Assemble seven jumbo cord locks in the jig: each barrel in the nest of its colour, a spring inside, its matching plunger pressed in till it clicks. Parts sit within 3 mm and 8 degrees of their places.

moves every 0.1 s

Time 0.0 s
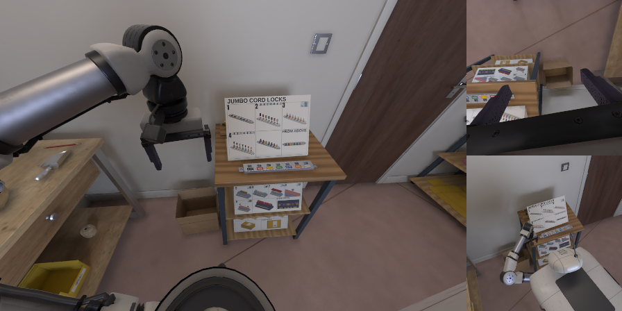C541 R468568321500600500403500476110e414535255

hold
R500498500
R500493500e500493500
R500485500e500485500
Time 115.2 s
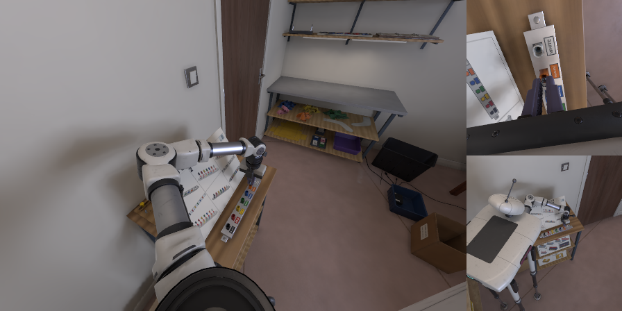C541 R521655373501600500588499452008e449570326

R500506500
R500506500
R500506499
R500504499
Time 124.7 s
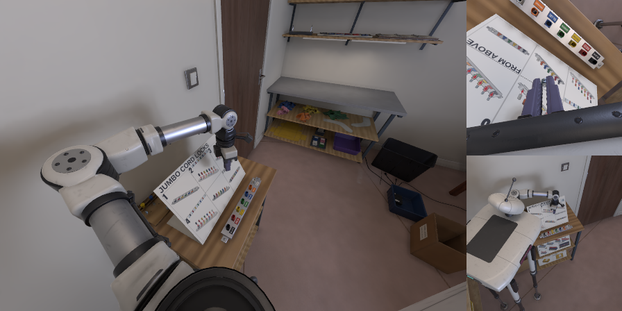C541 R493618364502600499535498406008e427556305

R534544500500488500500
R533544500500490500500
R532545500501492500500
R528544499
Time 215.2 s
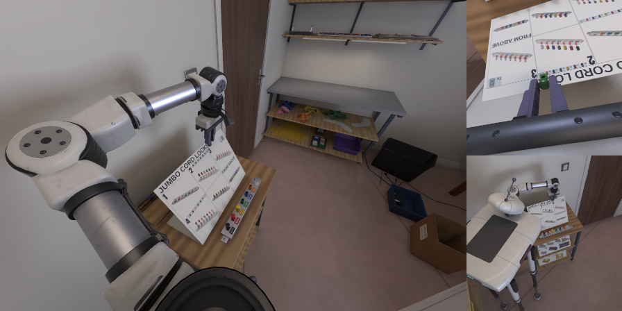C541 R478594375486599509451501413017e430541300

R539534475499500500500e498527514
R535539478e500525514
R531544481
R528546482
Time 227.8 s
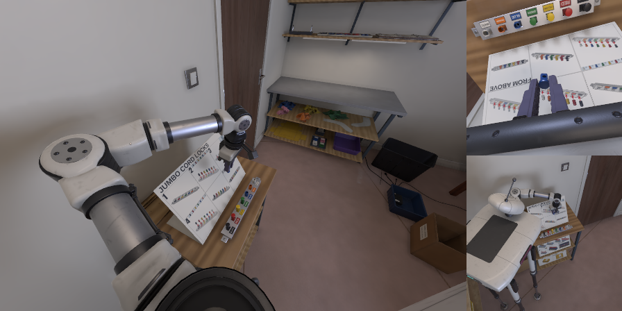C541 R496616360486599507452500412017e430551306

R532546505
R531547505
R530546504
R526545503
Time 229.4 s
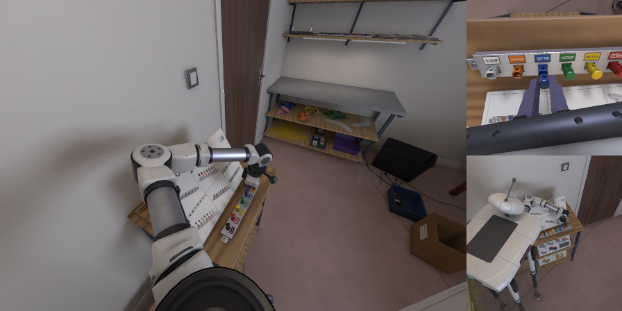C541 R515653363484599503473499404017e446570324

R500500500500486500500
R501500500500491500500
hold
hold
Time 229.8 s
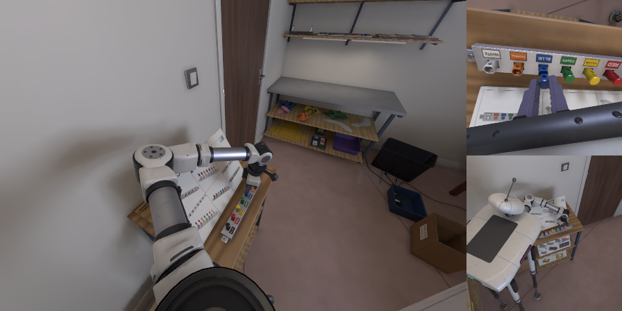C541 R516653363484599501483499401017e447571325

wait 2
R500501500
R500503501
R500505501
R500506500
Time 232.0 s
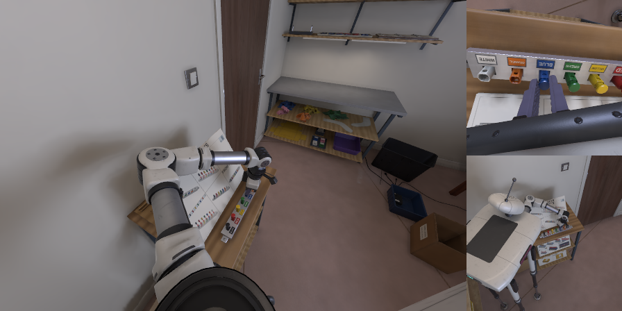C541 R516658363484599502483499401017e447574325

R500500500
hold
hold
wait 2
R500489500
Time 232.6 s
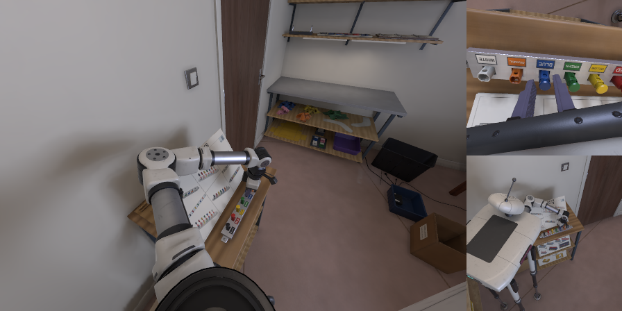C541 R516658363484599502483499401028e448574325

R498478500
R492466500
R485460501
R477456503500501499500
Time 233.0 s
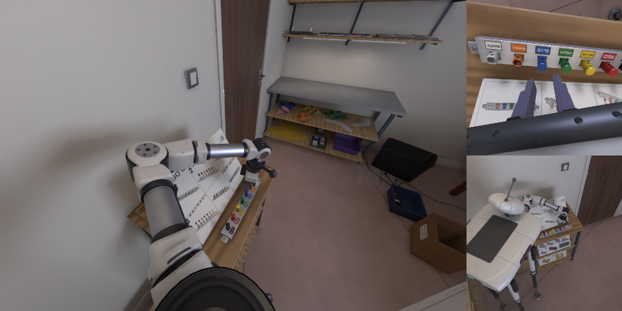C541 R512646363484599502483499401028e444567322

R472456503500502499500e478479480
R469456503500504500500e479480479
R468457504499506500500
R467457504499507500500
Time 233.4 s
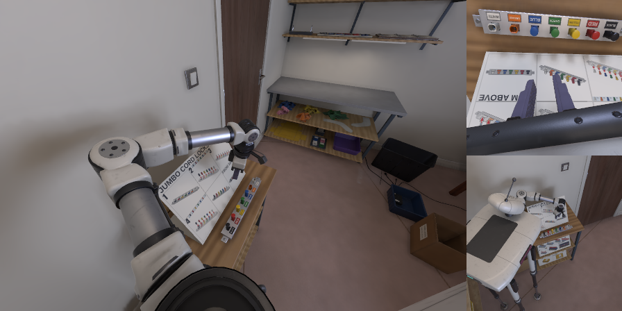C541 R500627365485599503477500403028e435558313

R466458504500506500500
R465459504500506500500
R463460505500506500500
R460464506500507500500
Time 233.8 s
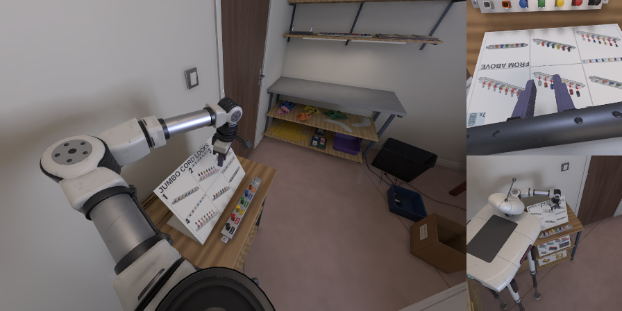C541 R485609367486599505468500405028e428550303

R458468508500507500500
R455473509500506501500
R452477511500506501500
R450484512500506500500
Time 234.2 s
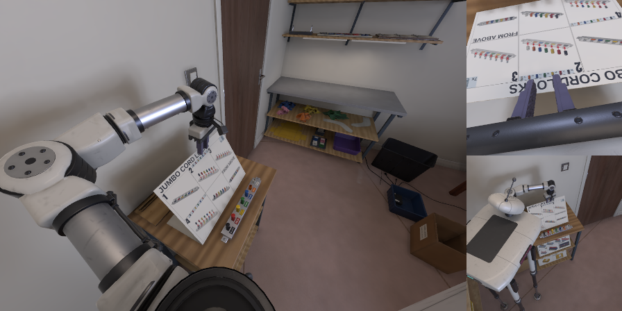C541 R466597371486599506459500409028e422547295

R449491513500506500500
R447499513500505500500
R447505513501504500500
R450513512
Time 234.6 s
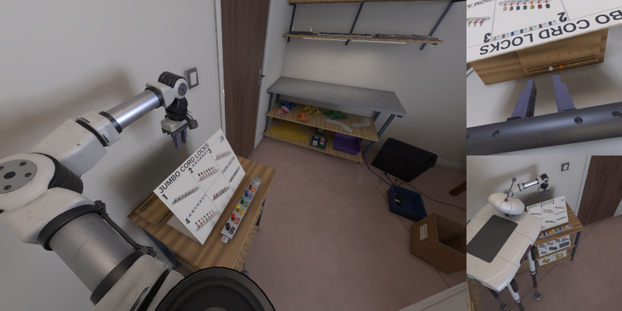C541 R444596377487599508452501412028e418550290

R452520510
R457530507500500501500
R463537505
R470544502
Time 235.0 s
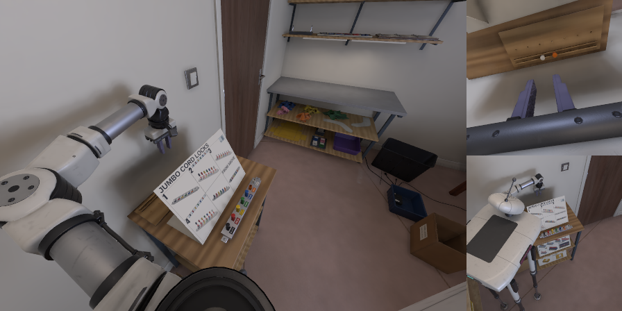C541 R426608380487599508452501412028e415557288

R475547499
R479549497
R482550497
R484552497
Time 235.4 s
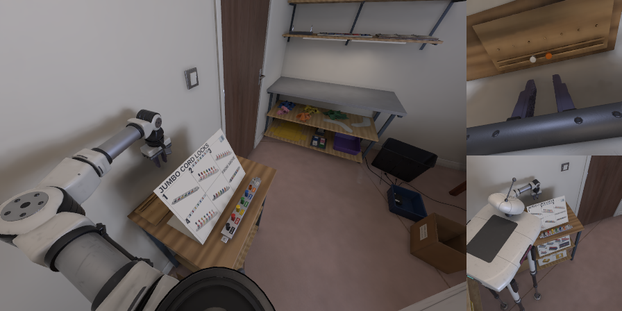C541 R417628380487599508452501412028e412568286

R487552498
R490550498
R493546499500500501500
R496537499e501522503
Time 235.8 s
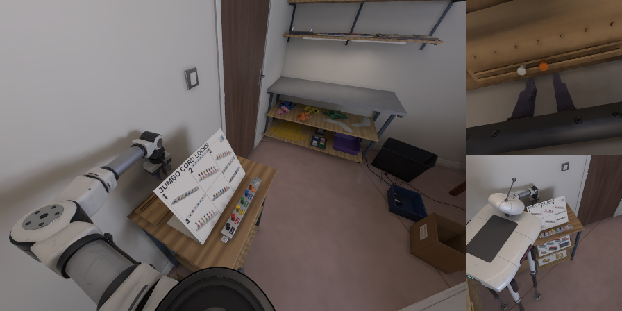C541 R412649379487599508452501412028e412578286

R499528500
R500515500
R500505500
hold
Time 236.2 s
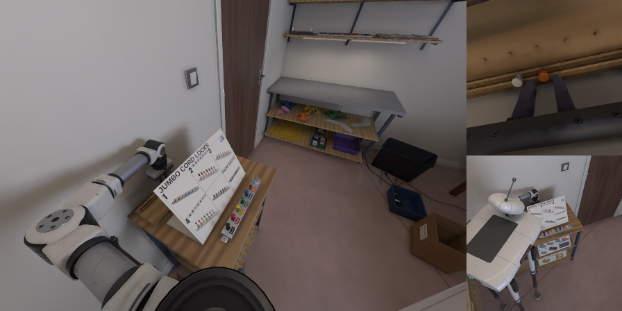C541 R412657379486599508452501412028e412583286

hold
R500504500
R500508500
R501510500
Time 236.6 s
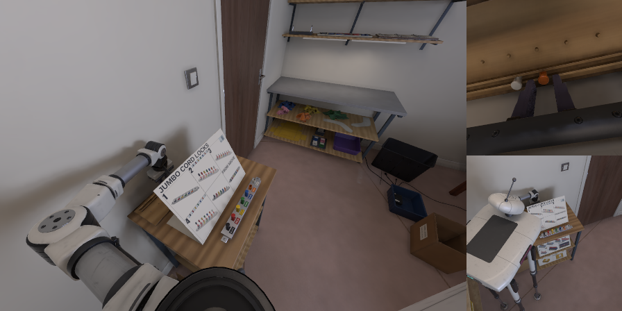C541 R412659379486599508452501412028e412583286

R500509501
R500507501
R500504500
hold
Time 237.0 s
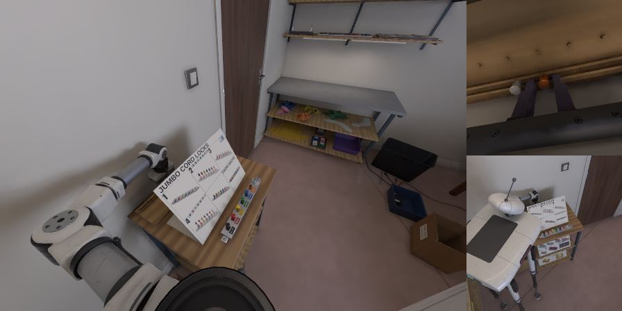C541 R412661379486599508452501412028e412585287

hold
R500500500500500500472
hold
hold
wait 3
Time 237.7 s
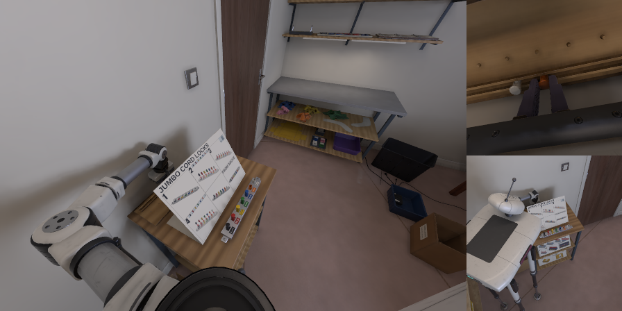C541 R412661379486599508452501412017e412585287

hold
hold
R500490500
R500477500
R500464500
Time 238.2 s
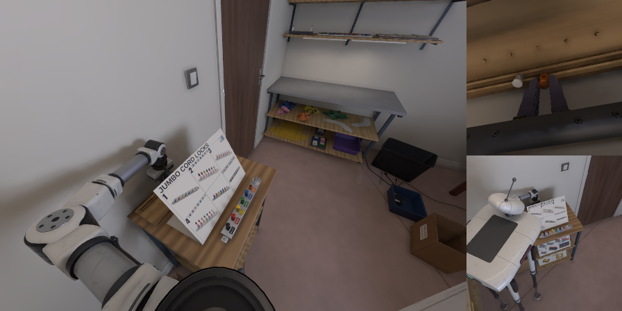C541 R412655379486599509452501412017e412582286

R501456501
R504451502
R509448503
R512447504
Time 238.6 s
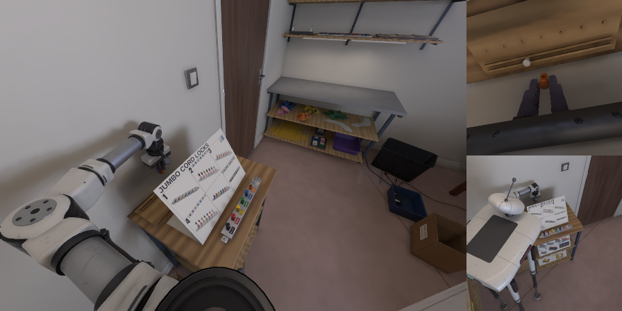C541 R414634380486599509452501412017e412572286

R515447505
R517449505500500499500
R519450506
R522451506
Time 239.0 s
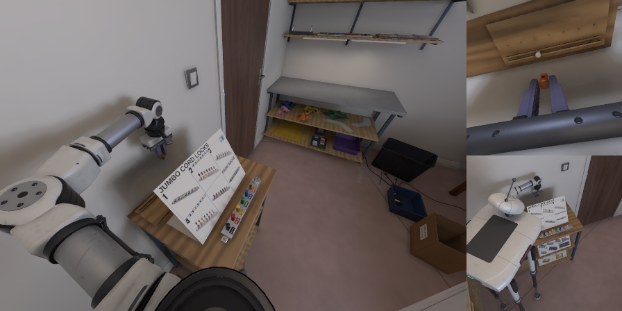C541 R420615382487599509452501412017e414561288

R526452505e511478511
R531457502e510481509
R537462500
R544470496
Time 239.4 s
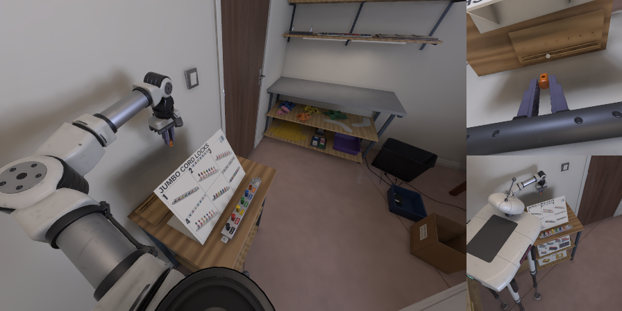C541 R435595383486599509452501412017e419552292

R549477494
R551486492
R552492491
R553498489
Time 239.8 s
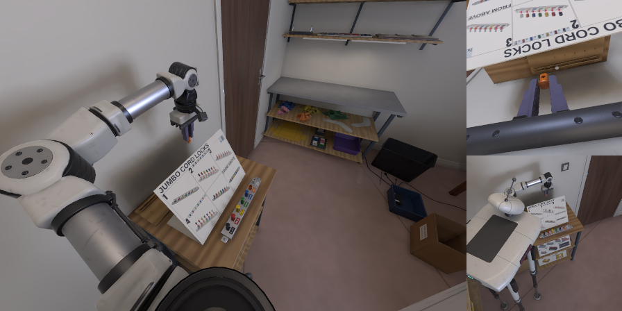C541 R454590379486599509452501412017e423547295

R554503489
R553510490
R552516492
R549523493
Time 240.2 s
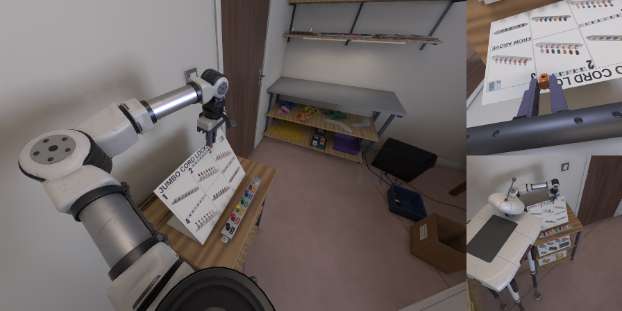C541 R477593375486599508452501412017e428546301

R546529494
R542534496
R539538498500500500500
R535542500
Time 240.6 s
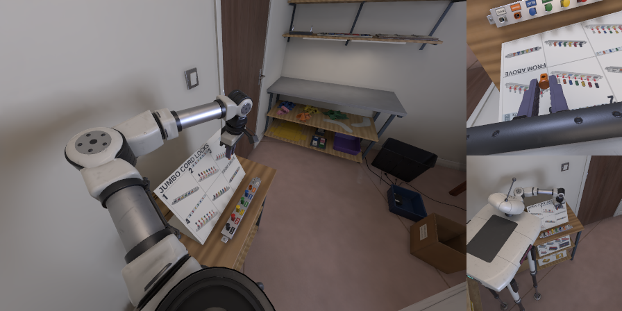C541 R497610373486599508452500412017e435550310

R533544501
R531545501
R530546501
R530546501
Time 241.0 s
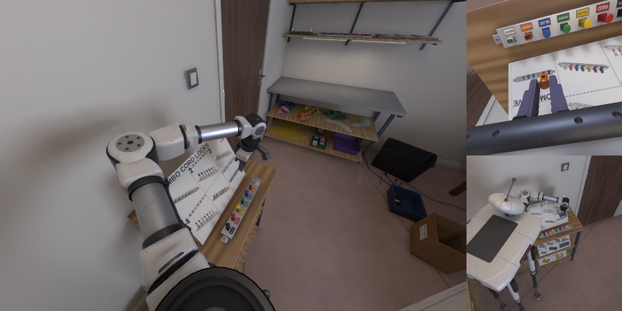C541 R508626373486599508452500412017e442559319

R529546502
R525545501
R520543500
R512536500
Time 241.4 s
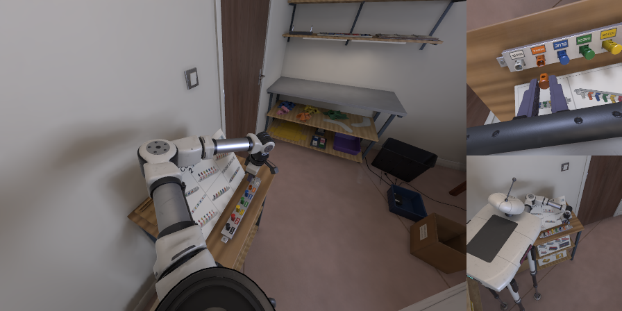C541 R520648373487599507452500412017e450568326

R506527500
R502515500
hold
R500500501500500501500
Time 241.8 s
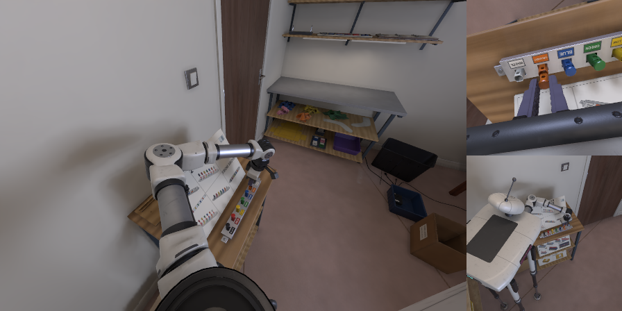C541 R521653373487599508452500412017e452573328

hold
hold
hold
R500501500
R501502500
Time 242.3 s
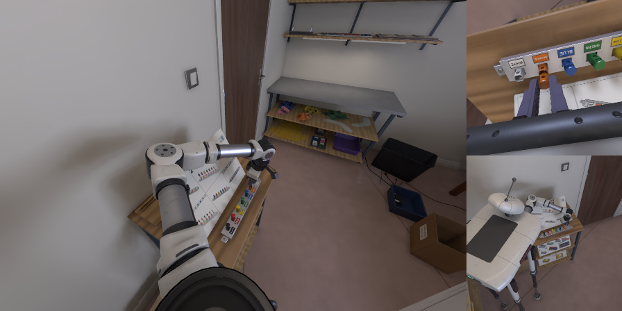C541 R521653373486599508452500412017e452572328

R501504500
R500505500
R500506500
R500506500
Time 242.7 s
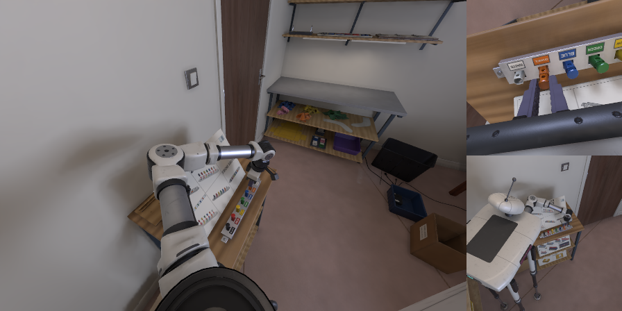C541 R521655373486599508452500412017e453573328

R500506500
R500506500
R500506499
R500506499
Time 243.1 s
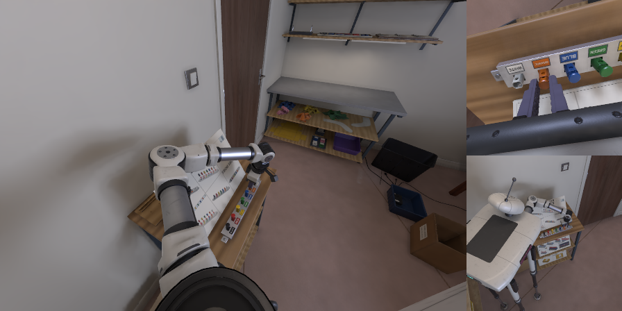C541 R521658373486599507452500412017e453575328

R500506500
R500507500
R500509500
R500510500
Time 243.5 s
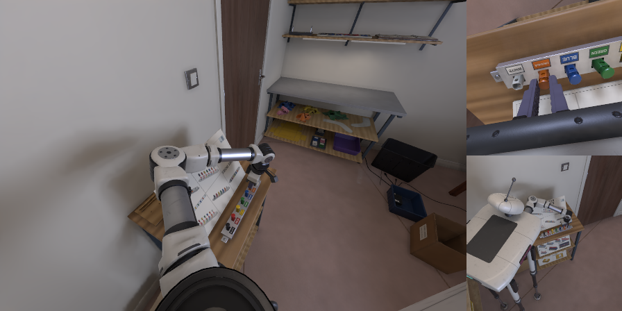C541 R521659374486599508452500412017e453575329

hold
hold
R499504500
R499501500500500499511
R500500500
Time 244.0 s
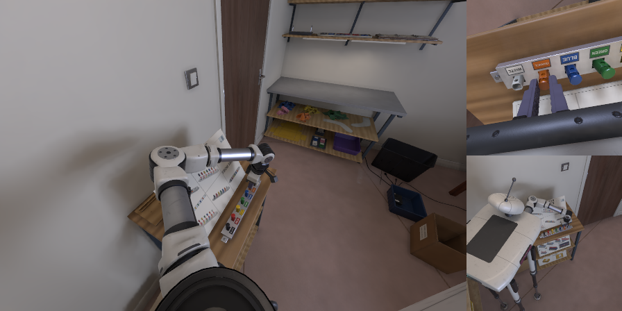C541 R521659373486599508452500412017e453575328

R500500500
hold
hold
hold
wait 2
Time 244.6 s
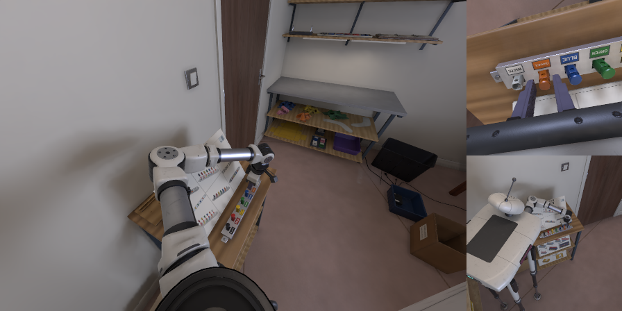C541 R521659373487599508452501412028e453575328

R500489500
R498477500
R492466501e492486495
R485460501
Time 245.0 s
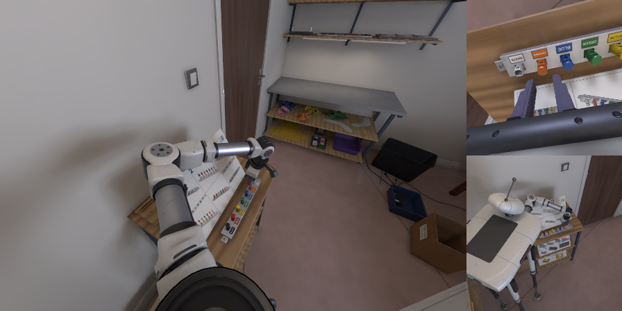C541 R519648373486599508452501412028e451571327

R478456503
R473456503499500500500
R469456503
R468457504
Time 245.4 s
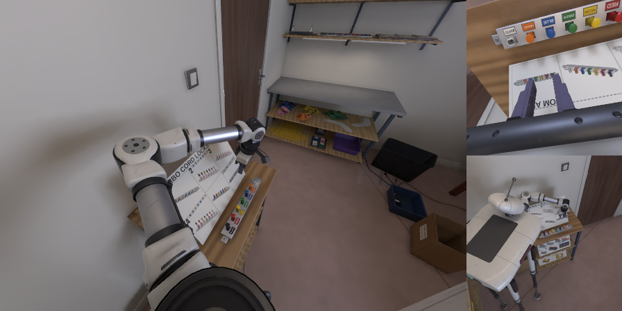C541 R507630375486599508452500412028e443562321

R468457504
R467457504
R465458505
R463460506
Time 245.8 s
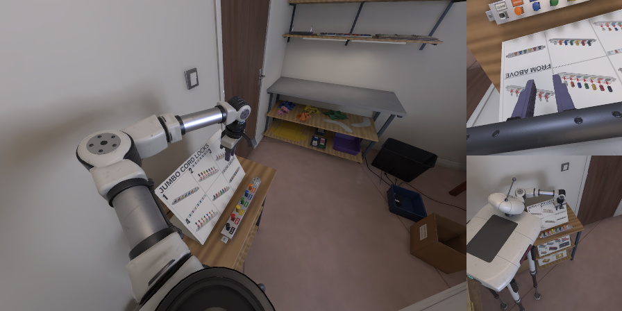C541 R493612377486599508452500412028e436553313

R461464507
R458467508
R455472509
R452478510
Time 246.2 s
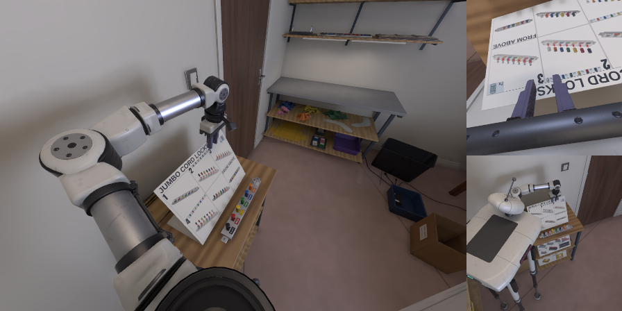C541 R475599381486599508452500412028e430548305

R450484512
R449490513
R448498514
R448505514
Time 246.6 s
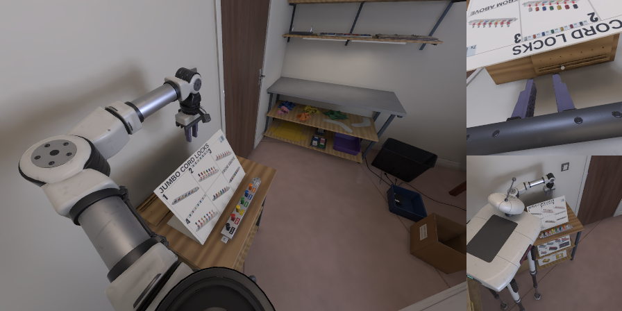C541 R453595387486599508452500412028e427548301

R449513513
R452520510
R457530507
R462537505
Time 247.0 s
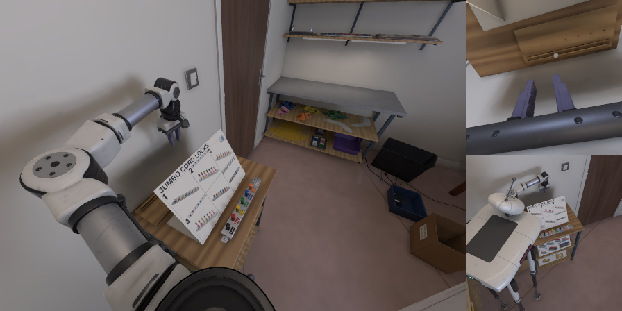C541 R434605391486599508452500412028e423554299

R469543501
R476547499
R480550498
R481550498
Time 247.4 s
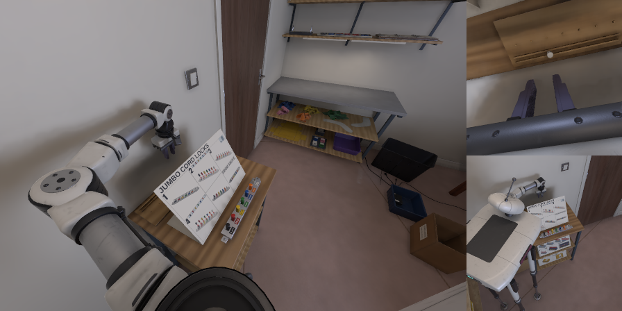C541 R423625391486599508452500412028e419564297

R484551497
R486551497
R489549498500501501500
R492546499
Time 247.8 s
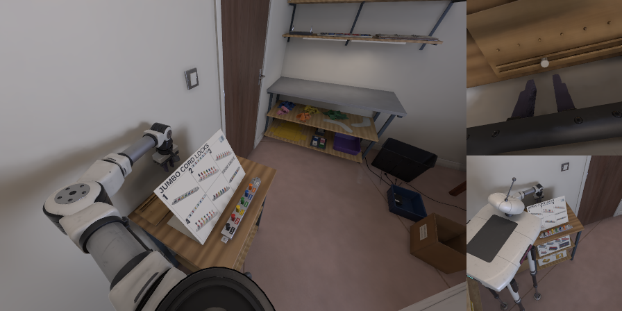C541 R418647390486599508451500413028e418574297

R496538499
R498528499
R500515500
hold
